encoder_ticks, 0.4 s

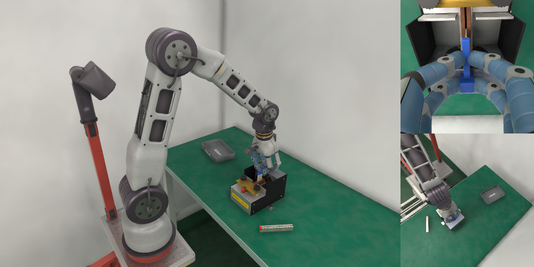R joints 8 11 121 2 39 -100, 778 -58 124, 16 0 -99, 0 100 0, 1, tips 18 -9 146, 18 8 146, -18 13 145, -18 -14 145. Torso joints 305. Base. Camera 119 -625 715, 48 74 -46, 83 -56 -3
2137,2178,3420,2073,2490,915,1,18,-9,146,18,8,146,-18,13,145,-18,-14,145,305,0,0,2048

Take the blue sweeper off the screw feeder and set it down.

2137,2164,3407,2072,2516,917,0,18,33,110,18,-44,90,-18,-41,94,-18,40,95,305,0,0,2048
